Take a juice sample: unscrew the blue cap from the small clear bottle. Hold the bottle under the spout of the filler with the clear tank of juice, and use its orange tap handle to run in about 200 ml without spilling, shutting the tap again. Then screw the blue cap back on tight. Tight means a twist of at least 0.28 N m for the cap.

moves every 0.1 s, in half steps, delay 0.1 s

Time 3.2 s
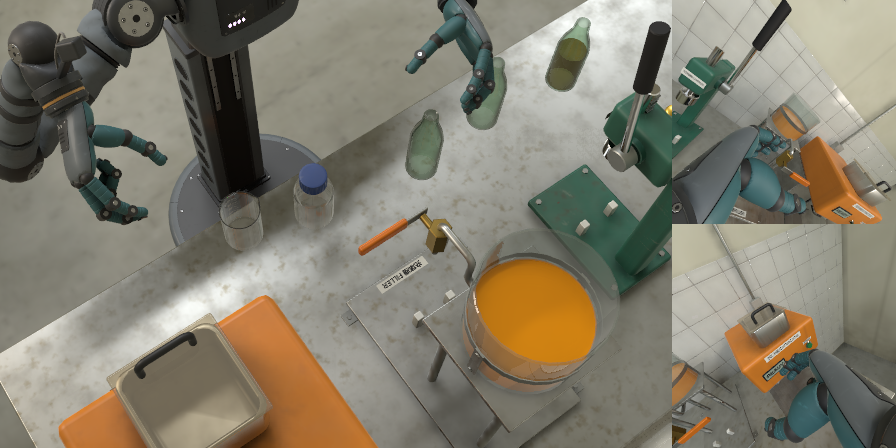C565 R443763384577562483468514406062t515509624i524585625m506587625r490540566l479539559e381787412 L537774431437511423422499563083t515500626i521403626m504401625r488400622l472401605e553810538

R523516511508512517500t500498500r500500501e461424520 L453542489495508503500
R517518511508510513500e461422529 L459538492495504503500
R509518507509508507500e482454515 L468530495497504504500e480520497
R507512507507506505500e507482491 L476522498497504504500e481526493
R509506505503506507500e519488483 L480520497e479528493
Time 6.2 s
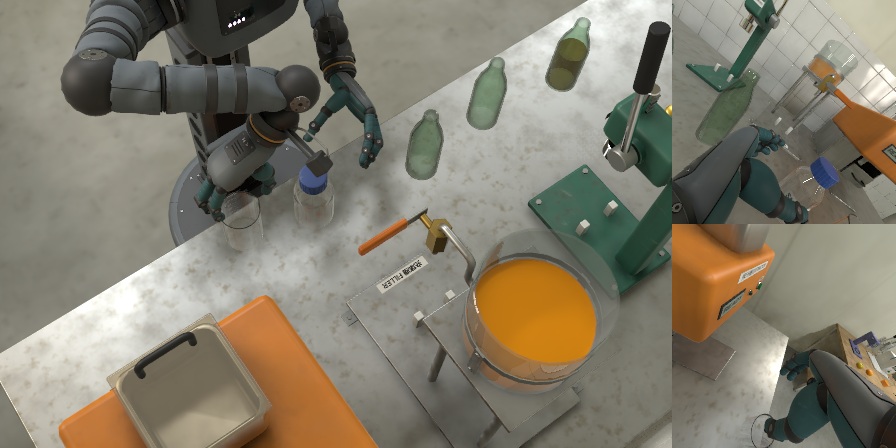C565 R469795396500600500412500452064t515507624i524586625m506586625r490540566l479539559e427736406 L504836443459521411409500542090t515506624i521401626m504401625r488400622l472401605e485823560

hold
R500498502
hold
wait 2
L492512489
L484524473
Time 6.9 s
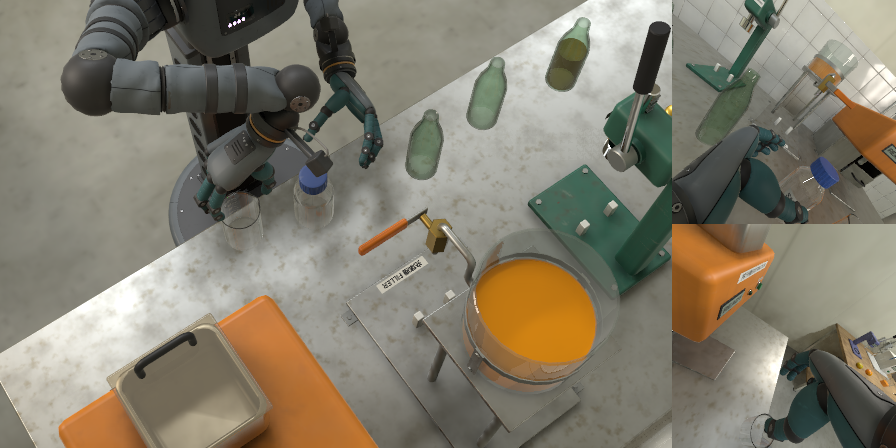C565 R469795395500600500412500452064t515507624i524586625m506586625r490540566l479539559e427736407 L504837442459521411409500542090t515506624i521401626m504401625r488400622l472401605e485824558

L478530460
L474532454
L471526447
L472518445
L477512450
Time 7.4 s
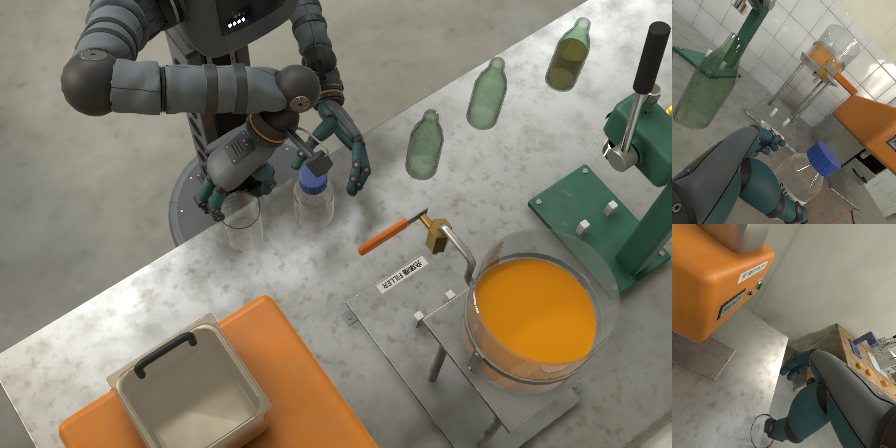C565 R469795395500600500412500452064t515507624i524586625m506586625r490540566l479539559e427736407 L498845429459521411409500542090t515506624i521401626m504401625r488400622l472401605e478831545

L480508459
L484506471
L489504480
L495502491e504504488
hold
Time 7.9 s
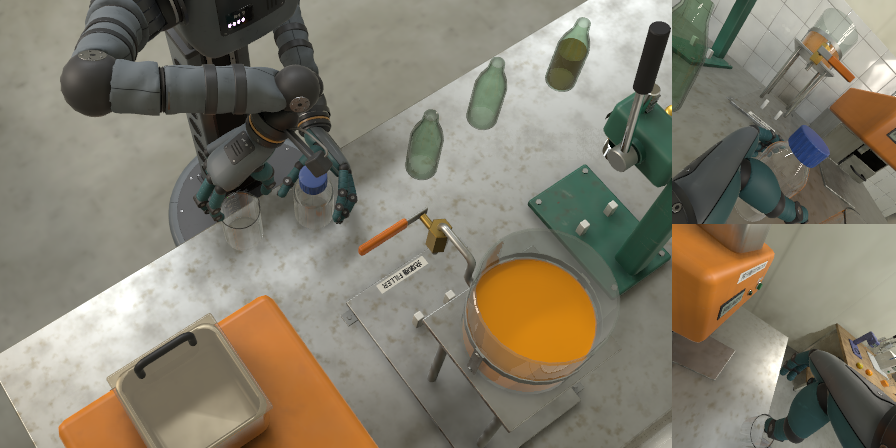C565 R469795395500600500412500452064t515507624i524586625m506586625r490540566l479539559e427736407 L493847420459521411409500542090t515506624i521401626m504401625r488400622l472401605e475833537

hold
hold
hold
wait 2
L501500504
hold
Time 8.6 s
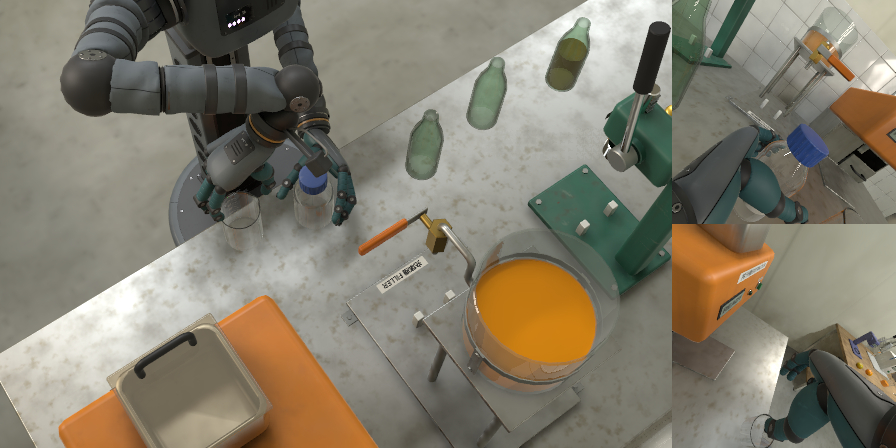C565 R469795395500600500412500452064t515507624i524586625m506586625r490540566l479539559e427736406 L493847420459521411409500542090t515506624i521401626m504401625r488400622l472401605e475833537

hold
hold
Lt500494500i500504500m500505500r500505500l501517505
hold
Li500504500m500505500r500505500l501515503
Lt500495500i500503500m500505500r500505500l500507501
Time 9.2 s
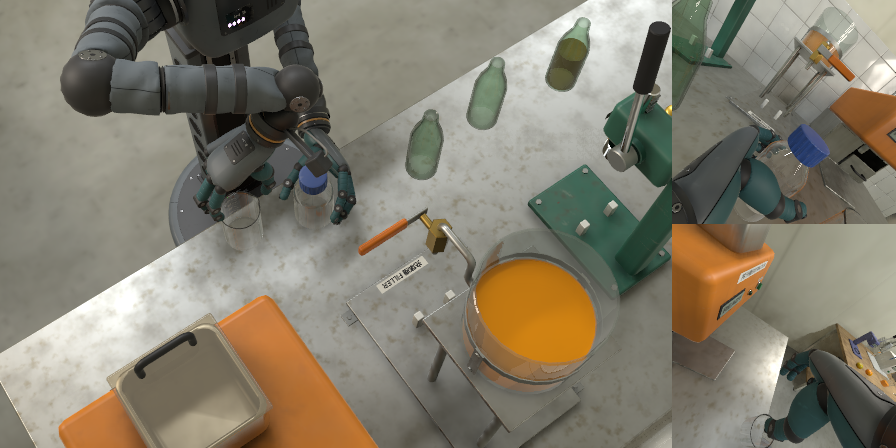C565 R469795395500600500412500452064t515507624i524586625m506586625r490540566l479539559e427736406 L493847420459521411409500542080t515500624i521405626m504405625r488405622l473417609e475833537

Lt500495500i500504500m500505500r500505500l500499500
Lt500495500m500505500r500505500l500498500
Lt500501500i500503500m500505500r500505500
Lt500502500i500503500m500505500r500505500
Li500503500m500505500r500505500
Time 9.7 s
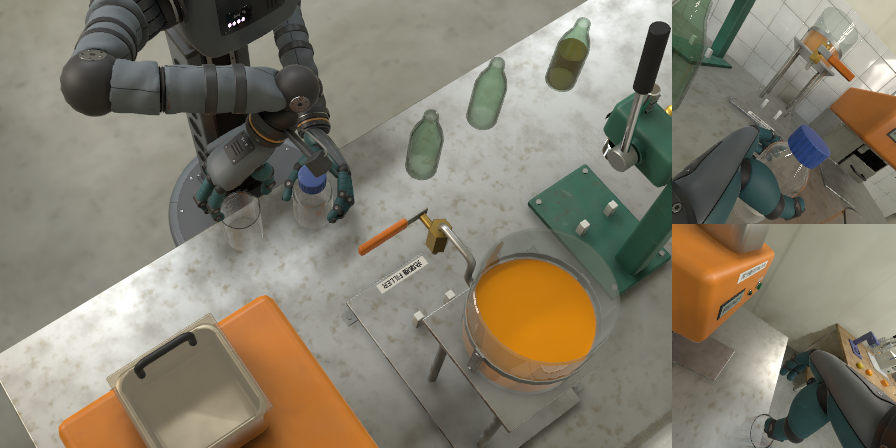C565 R469795395500600500412500452064t515507624i524586625m506586625r490540566l479539559e427736406 L493847420459521411409500542071t515497624i521409626m504412625r488412622l473416609e475833537

Li500503500m500505500r500505500
Li500503500m500505500r500505500
Li500504500m500505500r500505500
Lm500505500r500505500
Li500504500m500505500r500505500
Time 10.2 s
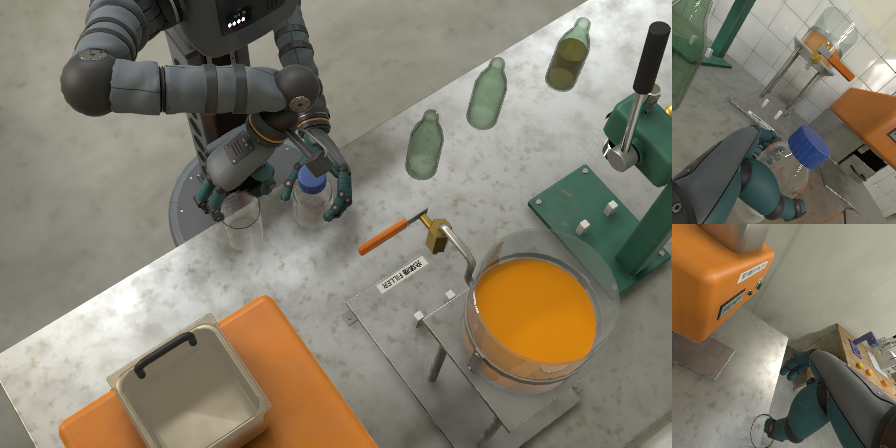C565 R469795395500600500412500452064t515507624i524586625m506586625r490540566l479539559e427736406 L493847420459521411409500542065t515498624i521415626m504420625r488419622l473416609e475833537

Li500504500m500505500r499500500
Li500504500m500505500r500499500
Li500504500m500505500
Li500505500m499500500
Li500505499
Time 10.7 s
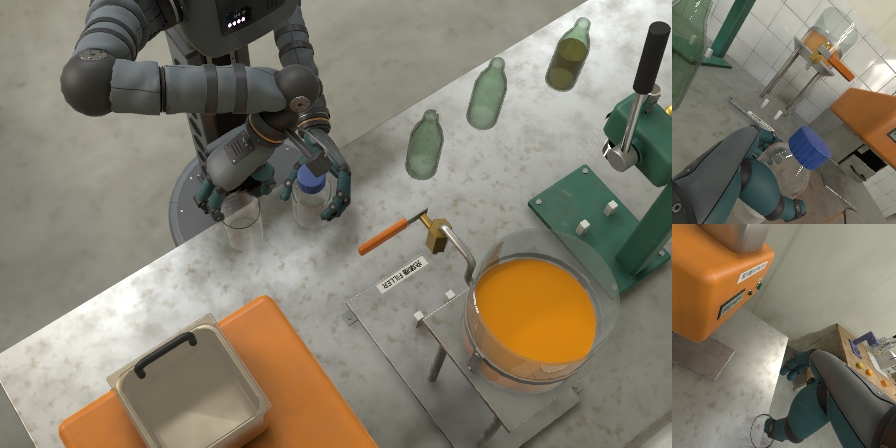C565 R469795395500600500412500452064t515507624i524586625m506586625r490540566l479539559e427736406 L493847420459521411409500542061t515499624i521421626m504425626r488419622l473416609e476833537

Li500505499m500499499
Li500505500
hold
Lt500498500i500499500
Lt500485500i500504499m500503499r500502500l500501500
Lt501471499i500511498m500507499r500503500l500502500
Lt502463495i500517496m500510498r500505499
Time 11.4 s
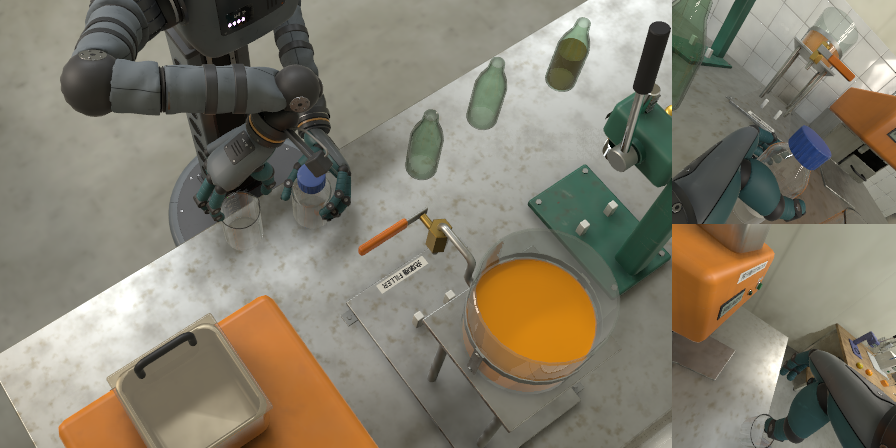C565 R469795395500600500412500452064t515507624i524586625m506586625r490540566l479539559e427736406 L493847420459521411409500542055t515495624i521426625m504424625r488420622l473417609e475833537

R503500507500504500500 Lt502468496i499519496m500511498r500506499l500503500
R509500509500512500500e515494506 Lt501467494i499522494m500515496
R514500512500518500500e525486512 L501492504
R518500517500524500500e532482517 L499478504l500504501
R523500520500530500500e540482520 L500458502r501506499e502500500
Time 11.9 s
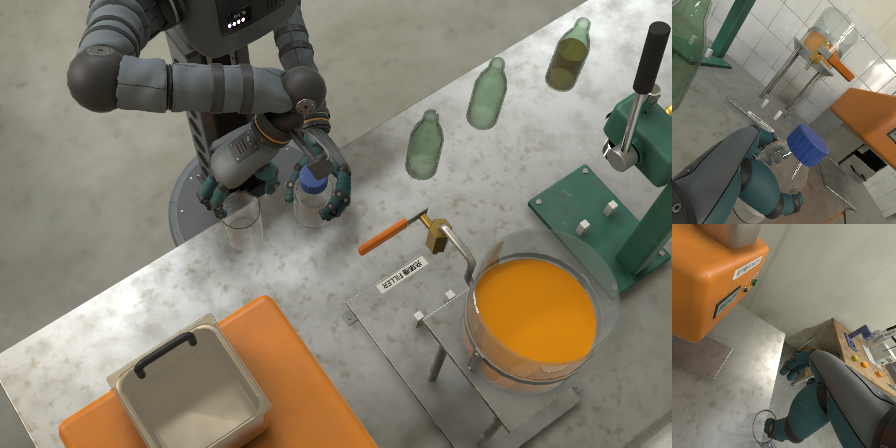C565 R471795397500600500408500462064t515507624i524586625m506586625r490540566l479539559e432734409 L493846420459521411409500542049t516490624i520426625m503425625r487421621l472418609e475833538

R525502522500532500500e542488516 L502442500e508504499
R527502522500534500500e541498510 L508440499498506500500i500521495r501506499l501501500e543516498
R527502522500536500500 L515452494498518500500e596530494
R529502522500536500500 L520466489500526500500e631530487
R529502522500536500500 L524478489500528500500
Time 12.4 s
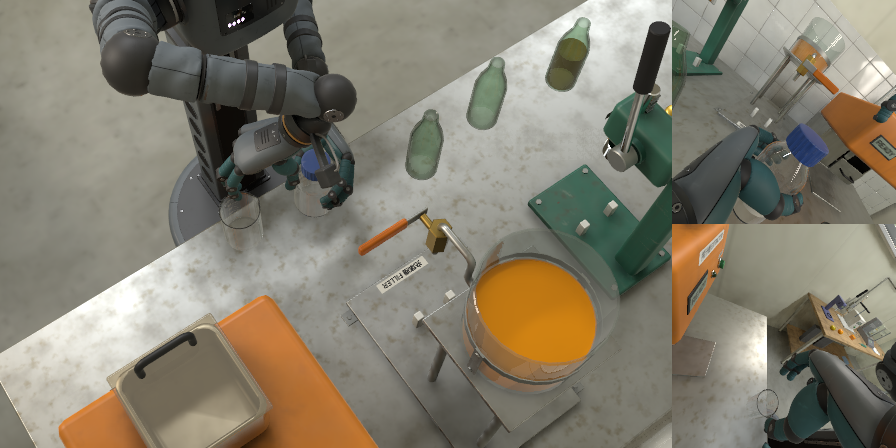C565 R478796402500600500400500493064t515507624i524586625m506586625r490540566l479539559e443733412 L495833419451520415413500550049t516490624i520427625m503425625r488421621l472419609e493838536

R527502522500536500500 L522486491500528500500
R525502522500536498500 L517490492500524500500t500468495l501502500
R523502522500536498500 L513490494500520500500
R523504522500534500500 L511492496500516500500
R525504522500534500500 L508494497500510498500
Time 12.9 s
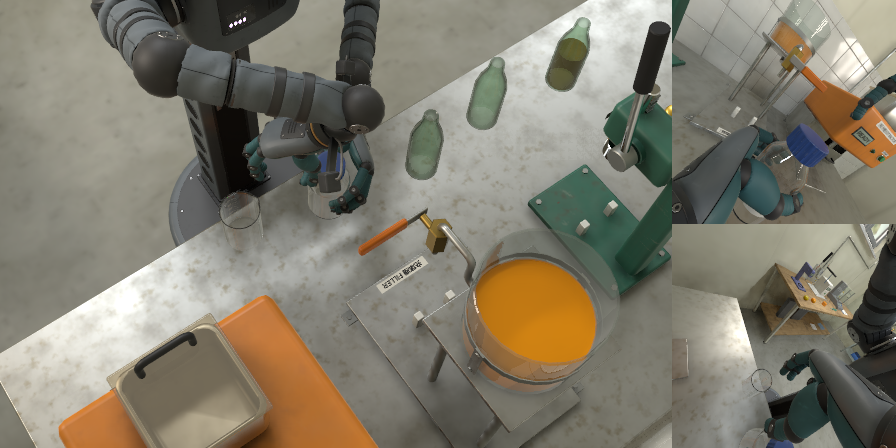C565 R486797408500600500404500528064t515507624i524586625m506586625r490540566l479539559e450736413 L499830416433520429427500568049t516490624i520427625m503425625r488421621l473419609e521835532

R525502522500536498500
R523502522500536498500 L498498502500500500500
R523502522500536500500 L498498502
R525502522500536500500 Lt499468495m501514496
R525504520500536500500
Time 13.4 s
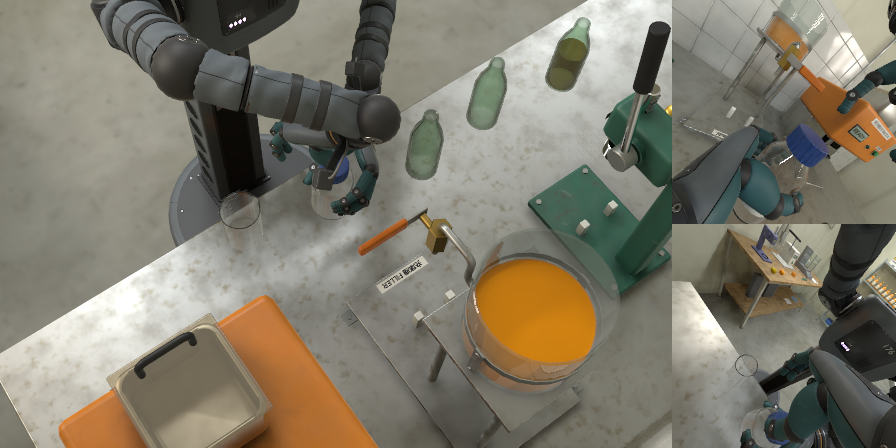C565 R494797413499600500419500559064t515507624i524586625m506586625r490540566l479539559e455738414 L500829416431521431429500570049t516490624i520427625m503425625r488421621l473419609e523835532

R523504520500534498500e509522491
R523502520500534498500e506522489
R521500519500532498500
R518502517500526500500
R514502514500522500500
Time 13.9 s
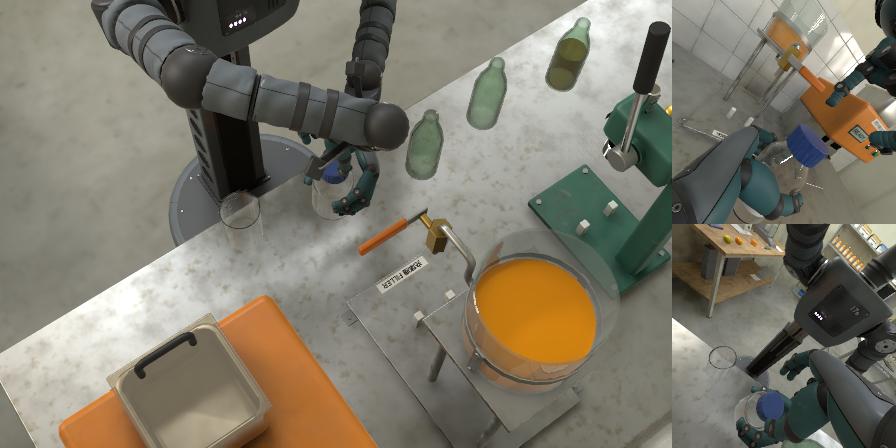C565 R501798418500600500442500581064t515507624i524586625m506586625r490540566l479539559e457742413 L500829416431521430429500570049t515490624i520427625m504425625r488421621l473419609e523835532

R512502512500520500500
R507500509500514498500
hold
R498498502
hold
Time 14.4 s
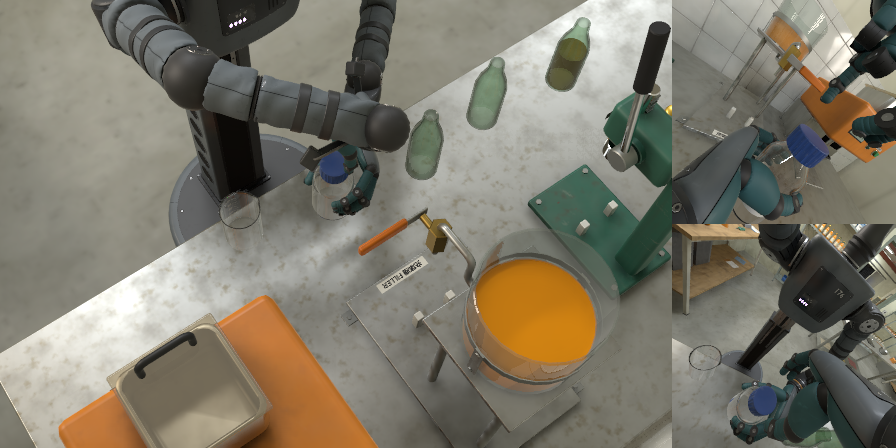C565 R504799420500600500453500588064t515507624i524586625m506586625r490540566l479539559e457742413 L500829416431521430429500570049t515490624i520427625m504425625r488421621l473419609e523835532

hold
hold
hold
R495500503 L496498499
R493500503 L494498499
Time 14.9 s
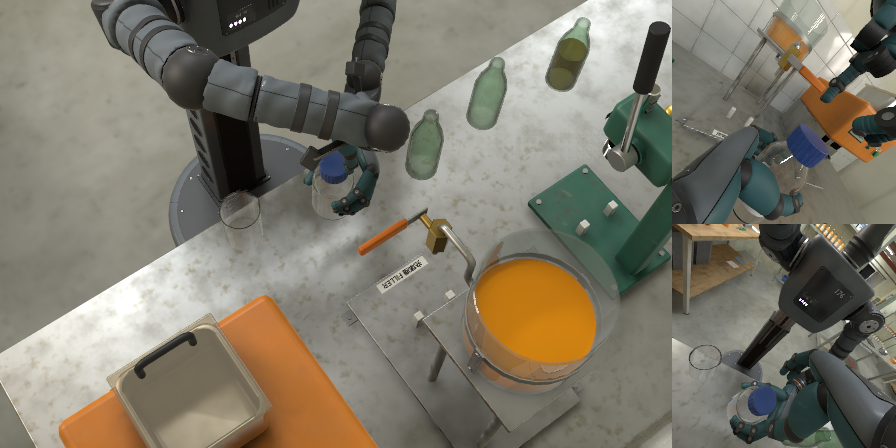C565 R504799420500600500452500588064t515507624i524586625m506586625r490540566l479539559e457742413 L500829416431520430429500570049t515490624i520427625m504425625r488421621l473419609e523835532

R496500501
hold
hold
R494520501t500502500i500498500m500498500
R492542499t500505500r500500499e497530481
R492550497t500502500r500500499e499536480
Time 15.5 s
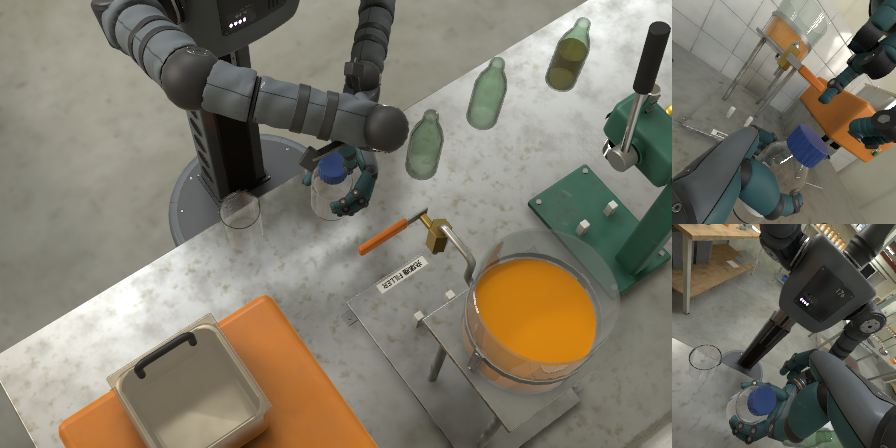C565 R503802420500600500452500588063t515508624i524586625m506585625r490540566l479539559e456744411 L500829416431520430429500570049t515490624i520427625m504425625r488421621l473419609e523835531

R494548499r500501500
R496540501r500500501
R495530503
R498514502e503516494
Re503512496
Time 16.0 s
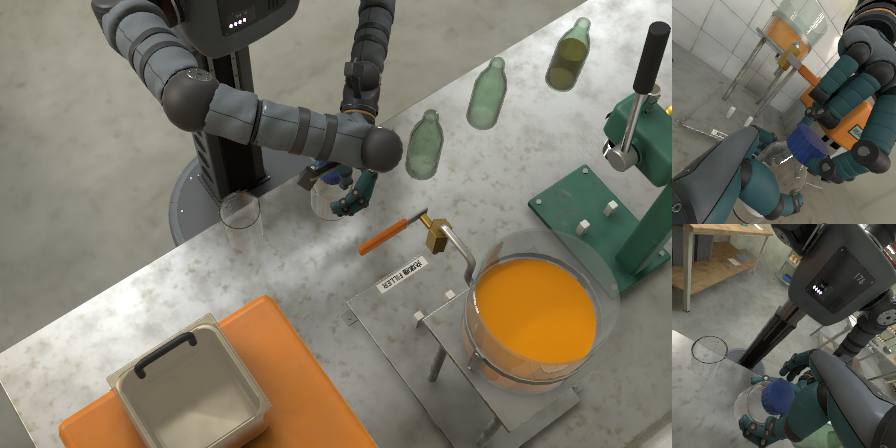C565 R502813420500600500452500588060t515510624i524585625m506584625r490540567l479539559e456749408 L500829416431521430429500570049t515490624i520427625m504425625r488421621l473419609e523835531

hold
hold
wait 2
Rt500505500i500495500m500495500
hold
Rt500505500i500495500m500495500
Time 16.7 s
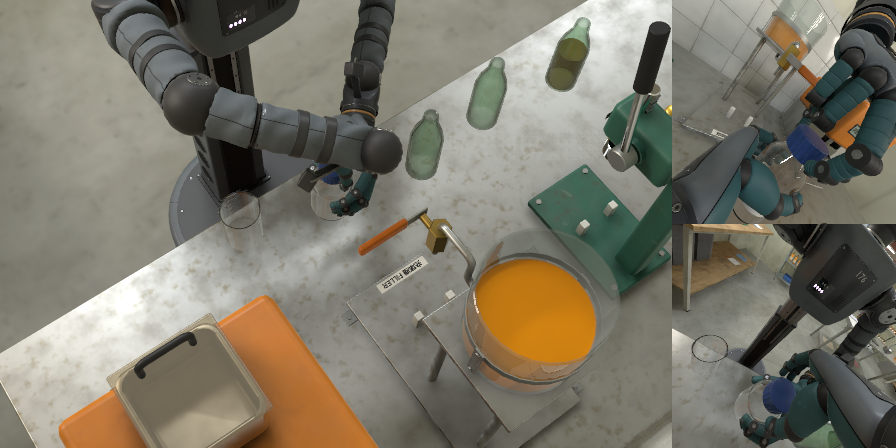C565 R503813420500600500452500588056t515512624i524582625m506582625r490540567l479539559e456750408 L500829416431521430429500570049t515490624i520427625m504425625r488421621l473419609e523835531

Rt500504500i500495500m500495500
Rt500504500i500495500m500495500
Rt500504500i500495500m500495500
Rt500504500i500495500m500495500
Rt500499500i500495500m500495500
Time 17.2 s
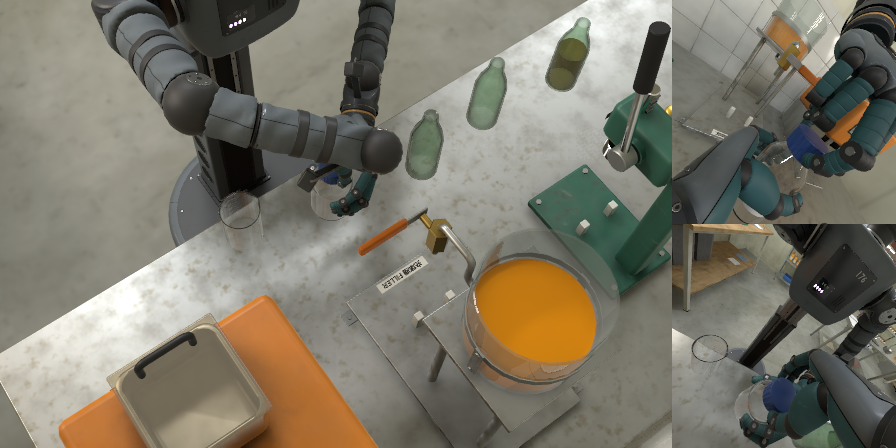C565 R503813420500600500452500588043t515517624i524575625m506575626r490540567l479539559e456750408 L500829416431521430429500570049t515490624i520427625m504425625r488421621l473419609e523835531

Rt500505499i500497499m500497499r500500499
Rt501519496i499492498m500492497r500500497l500501498
Rt502532491i499487497m499487495l500500497
Rt503535490i498485497m499485495r500500497
R498500502500494500500i498483496m499483494r500500497l501500498
R498500502500480500500r500500497l501501498
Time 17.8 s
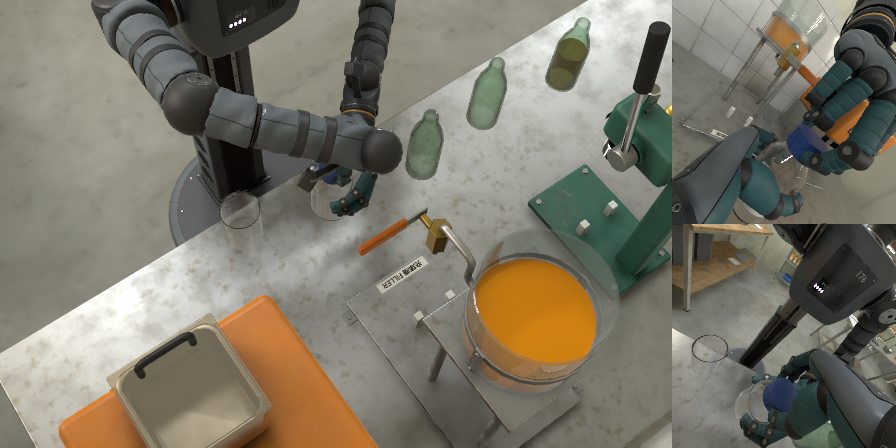C565 R503813420500600500452500588039t516519624i524573625m506573625r490540563l479539557e456750408 L500829416431520430429500570049t515490624i520427625m504425625r488421621l473419609e523835532

R497500504500470500500r500500497l501501498
R497498504500464500500t500534489r500500497l500500498
R496498501500462500500t497534489i499482496l500500498
R496500501500460500500t495534489m501486495r500501497l500500498
R496500501498452500500 Lt498468495r500505500l500502500
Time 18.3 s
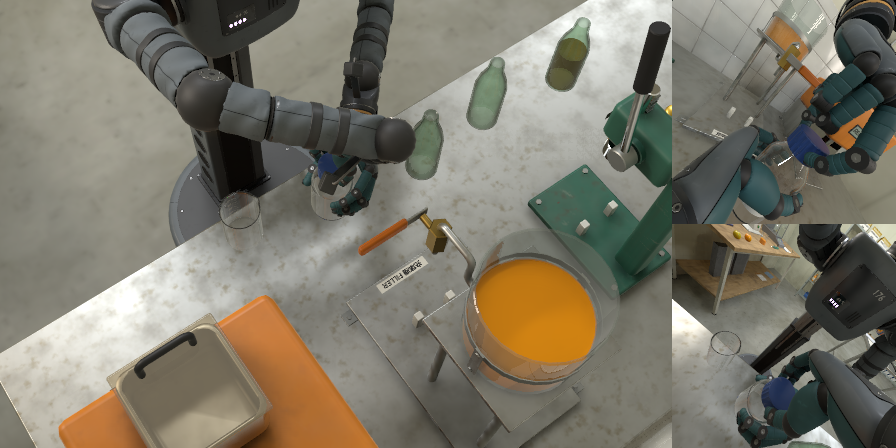C565 R503813420500600501428500570038t523519624i523574625m505570625r490540559l479540553e461751411 L500829416432521430428500570049t515491624i520427625m504425625r488421621l473419609e522835531

R496498501498442500500t490534489i499481495l500501498
R496498501500426500500
R496498501500408500500t488534489r499501499e520502515
R498498502500398500500e513504508
R498500502500396500500t499533490i499483496m500482494l500501500
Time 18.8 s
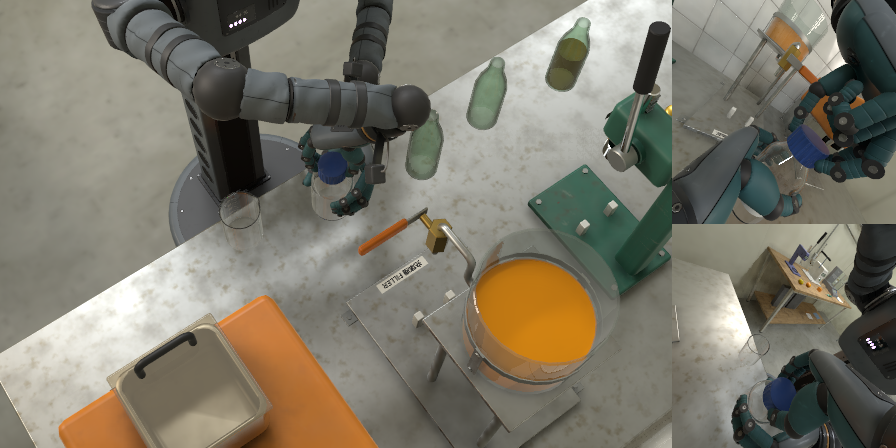C565 R502813420500600500400500509039t512520624i524573625m506574625r490541557l478541551e466751415 L500829416432520430428500570049t513491624i520427625m504426625r487421622l473418609e522835532

R497498504500396500500t503532490r500501499e494470511 Lt502467495m501514495r500506499l500503500
R497498504500396500500e484458510
R497498504500396500500t506533490r500502499
R496498501500398500500
R496498501500398500500 Lt502467495l500504501
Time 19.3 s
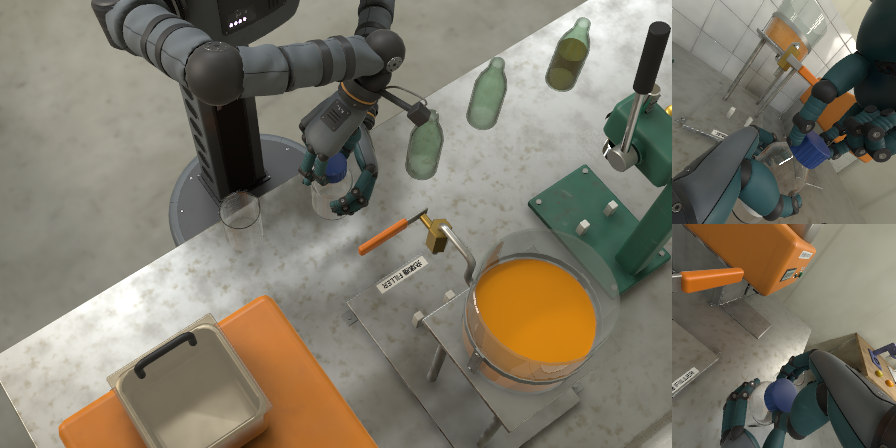C565 R503812420500600500438500421038t510520624i525572625m507574626r490543556l478542551e460742415 L500829416431520430429500570049t514491624i520427625m504426625r487422622l473418609e523835532

R496498501500396500500t506533490
R496498501500396500500
R498498502500398500500 Ll500502500
R498498502500398500500t506533489
R498498502500396500500
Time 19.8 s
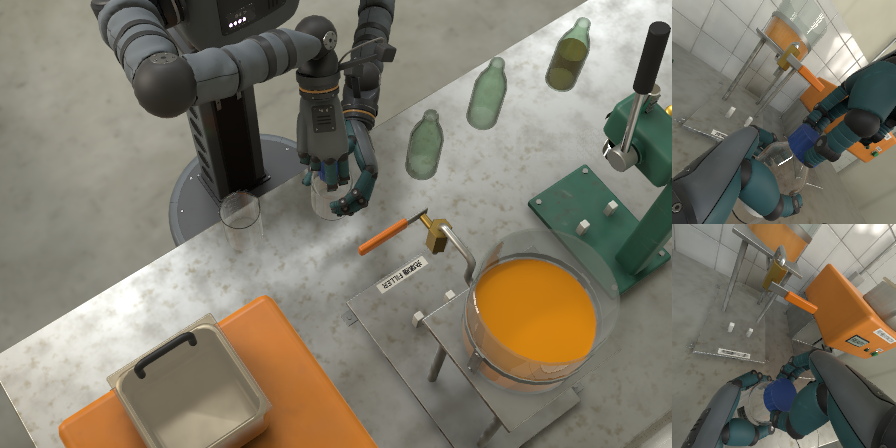C565 R503812420499600500532500405039t512520624i525572625m507574626r490543556l478542551e441741406 L500829416431521430429500570049t514491624i520427625m504426625r487422622l472419609e523835531

R496498501500398500500
R498498502500402498500
R498498502500410498500
R498498502500420500500
R500498502500428500500t505533489i497483495
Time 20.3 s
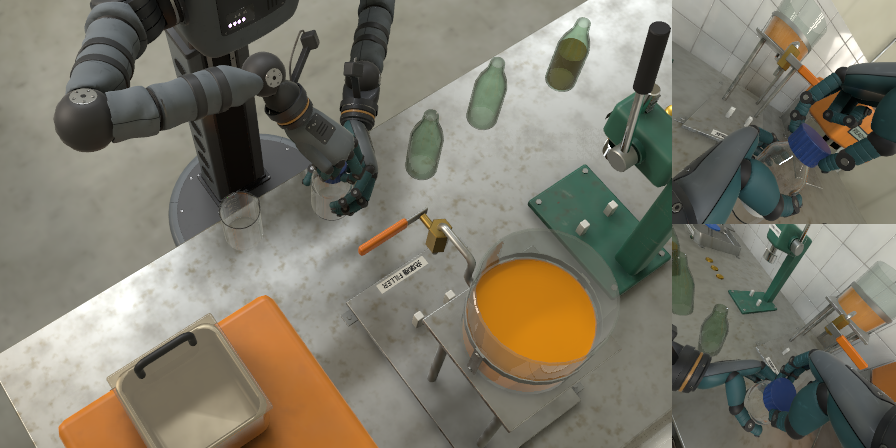C565 R502812420499600500594501467039t515520624i525572625m507573626r490543556l478542551e418750400 L500829416431521430429500570049t514491624i520427625m504426625r487422622l473419609e523835531

R502498502500442498500e478516497
R500498502500468498500
R500498502
Lt503467495l499503500
hold
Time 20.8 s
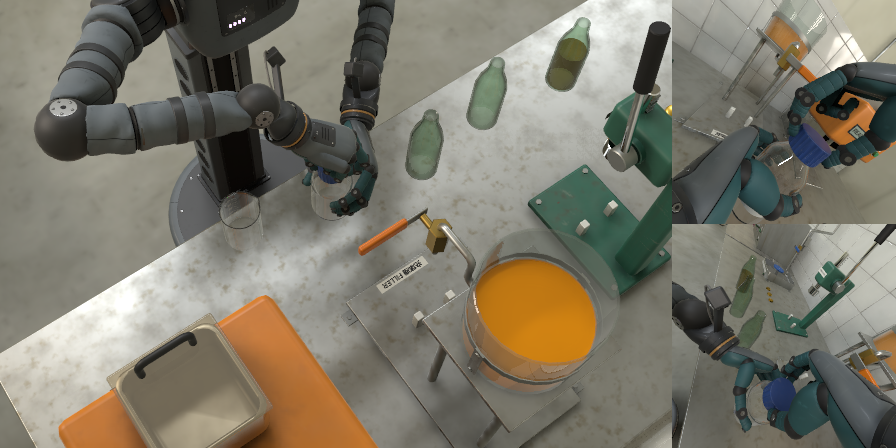C565 R502812420500600500600500501039t517519624i524573625m507573625r490543556l478542551e415752399 L500829416431521430429500570049t514491624i520427625m504426625r487422622l473419609e523835532

Rt501521495i499489498m499490497
Rt500504500i500498500m500498500
Rt500499500i500501500m500501500 Lt501467495l500504500
Rt500499500i500502500m501502500
Rt501499500i500502500m500502500
Rt501498500i500502500m500502500
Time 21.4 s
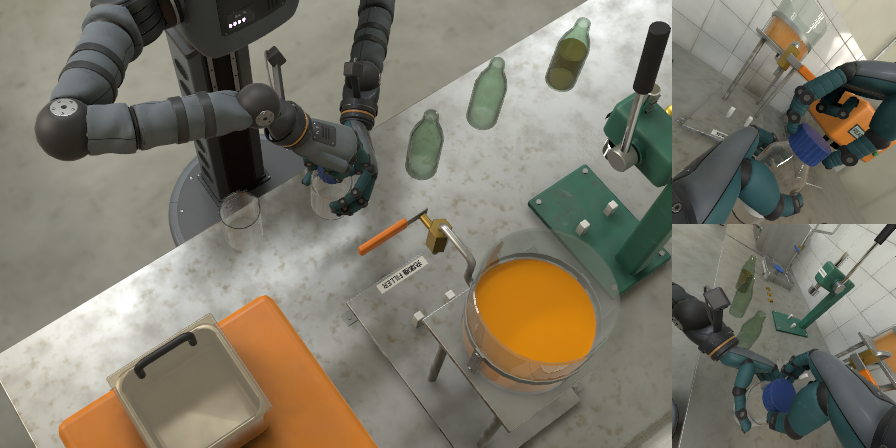C565 R502812420500600500600500500044t516516624i524575626m507575626r490543556l478542551e415752399 L500829416431521430429500570049t515491624i520427625m504426625r487422622l472420609e523835532

Rt500494500i500507500m500506500r500498502l500499502 L500498502
Rt499493500i500508500m500508500r500499503l501498503
Rt499495500r500498507l501498506
Rt499498500r500500504l500499503
Rt499500500r500499503l500500502
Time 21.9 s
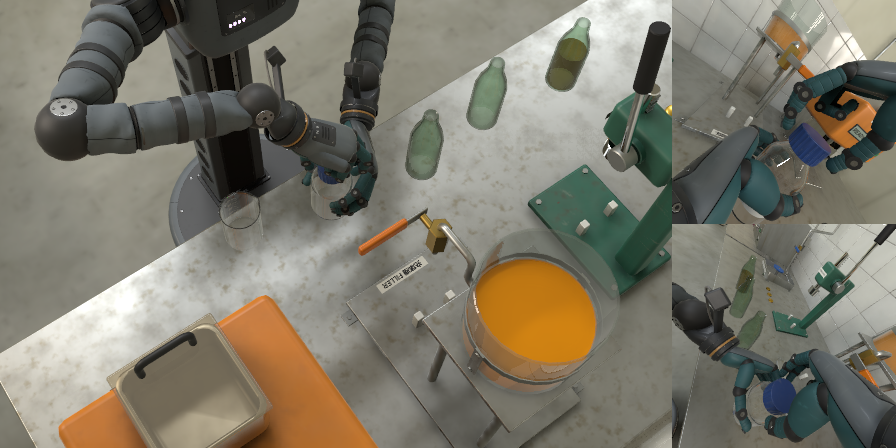C565 R502812420500600500600500500058t516510624i524583626m507583626r490541562l478540556e415752399 L500829416431521430429500570049t515491624i520427625m504426625r487422622l472420609e523835531

Rt499501500r500500502l500500502
R498500502500510500500
R498500502500538500500r500500502
R499500504498560500500r500500502l501500502
R499500504498572500500 Lt500467495l501504500
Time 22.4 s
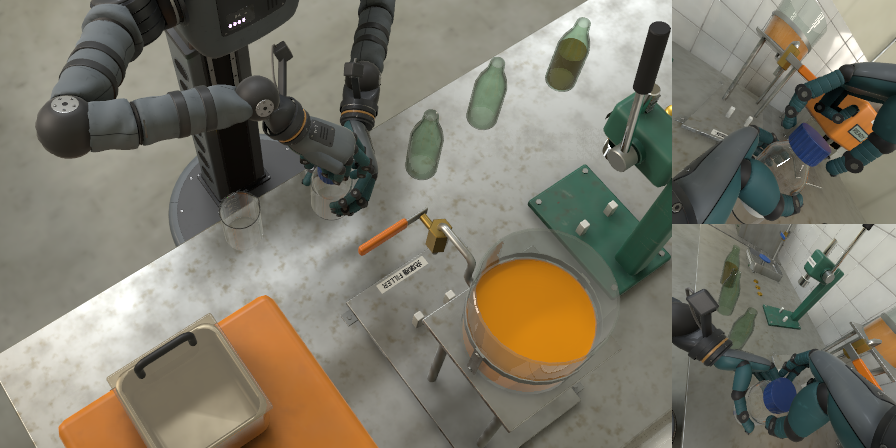C565 R502812420500600500597500475058t515511624i524583626m506583626r490541564l478540558e418750400 L500829416431521430429500570049t515491624i520427625m504426625r487422622l472420609e523835531

R499498504500582500500r500499501
R502498502500592500500r500499501
R502500502500598500500
R500500502500600500500
R500500502500600500500
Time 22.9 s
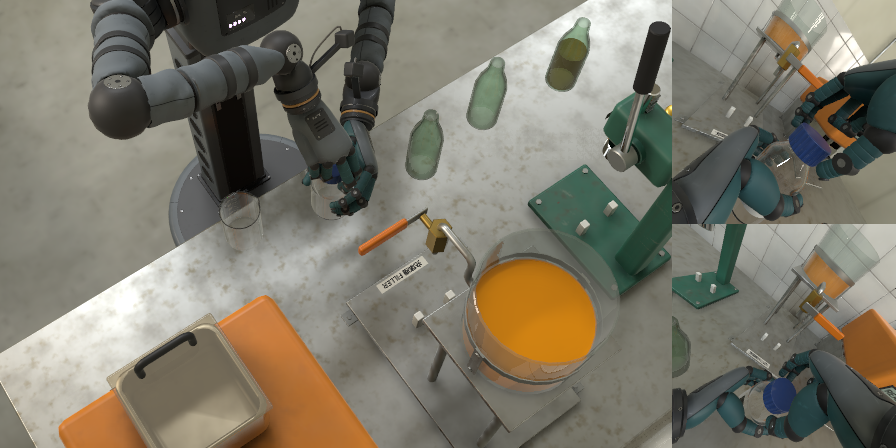C565 R502812419500600500544500410058t515511624i524583626m506583626r490540566l479539559e439743404 L500829416431521430429500570049t515491624i520427625m504426625r487422622l473420609e523835531

R499500504502600500500
R497500504502602500500e578500536
R498500502500602502500
R498500502500600502500e558508533
R498500502500598500500e546504531
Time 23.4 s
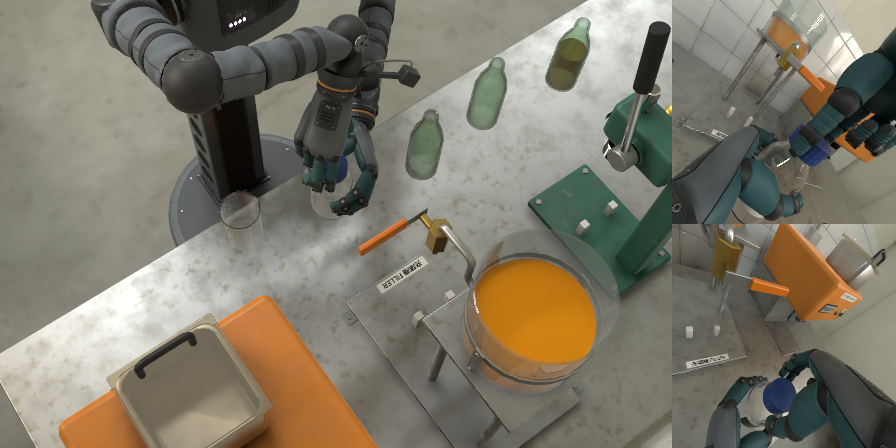C565 R502812420499600500451500413058t515511624i524583626m506583626r490540566l479540559e459743414 L500829416431521430429500570049t515491624i520427625m504426625r487422622l473420609e523835531

R498498502500600500500
R498498502500600498500
R498500502500600498500e519538495
R496500499500600500500
R496502499500598500500
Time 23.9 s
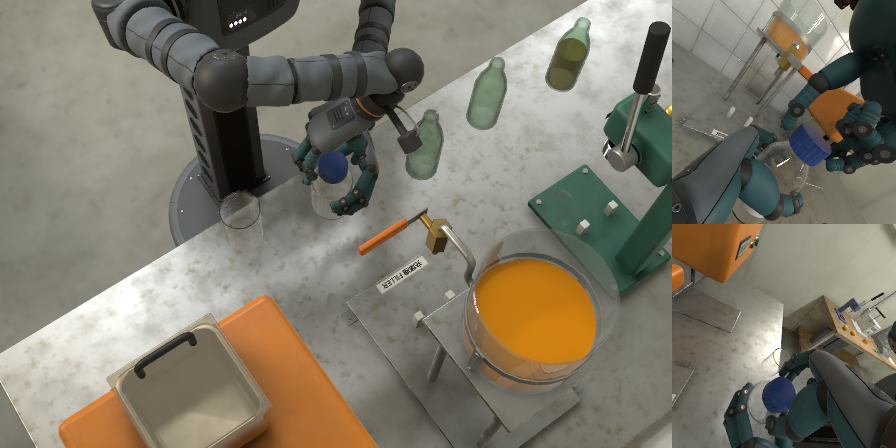C565 R503812420500600500400500491058t515511624i524583626m506583626r490540566l479540559e466750415 L500829416431520430429500570049t515491624i520427625m504426625r487422622l473420609e523835531

R496500499498598500500
R496500501498600500500
R496500501500600500500
R496500499500600498500
R496498499500586498500
